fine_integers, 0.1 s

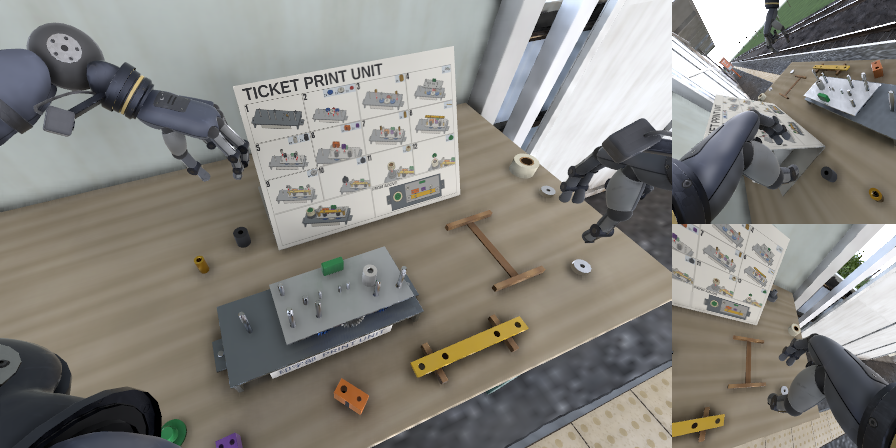R 510 -200 1052, 0 0 -100, 98 18 0, 54, tips 15 12 124, 24 81 125, 6 81 125, -10 40 66, -21 39 59. L 456 324 1031, 7 -16 -98, -33 93 -18, 41, tips 15 -19 124, 24 -75 125, 6 -75 126, -10 -40 66, -21 -39 59. Base. Head 18 50. Camera 135 24 1379, 60 20 -77, 31 -95 0
50956,-19958,105232,-20149,-24065,-2,5405,1469,1214,12417,2374,8117,12538,614,8122,12491,-1007,4011,6598,-2113,3946,5941,45589,32391,103051,-5265,30412,-2712,4107,1493,-1882,12436,2382,-7481,12545,599,-7497,12559,-978,-4008,6621,-2137,-3894,5945,0,0,0,3129,8729

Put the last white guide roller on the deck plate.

50973,-19949,105230,-20153,-24068,7,5385,1472,1223,12418,2370,8140,12536,612,8138,12489,-1019,4030,6522,-2083,3948,5957,47199,37788,103628,-5241,30348,-2681,4132,1508,-1828,12436,2378,-7451,12541,596,-7504,12556,-981,-4008,6570,-2069,-3905,5894,-3,0,-2,3122,8729
